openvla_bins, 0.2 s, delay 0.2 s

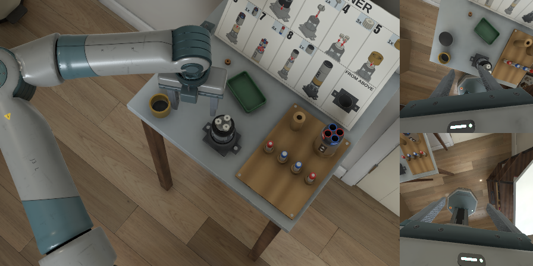R 247 331 860, 0 33 94, 50 81 -29, 128. L -12 -59 1206, 1 34 94, 98 18 -8, 72. Camera 1253, -1 -33 -94

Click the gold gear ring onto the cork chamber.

128 128 128 128 128 128 255 120 126 137 127 132 141 144
